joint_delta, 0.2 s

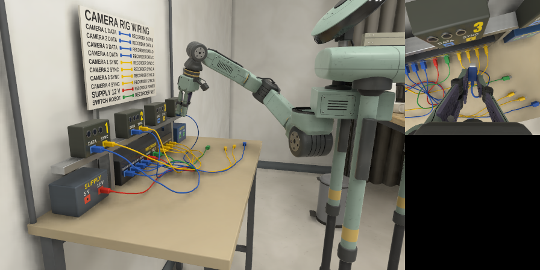R joints 66 109 -61 96 101 -105 51, 718 -122 203, 26 -7 -96, -25 -97 0, 17. Torso joints 580. Base. Camera 336 999 381, 25 -94 -23, -97 -26 0

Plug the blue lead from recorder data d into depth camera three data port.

R464485492484494515433483
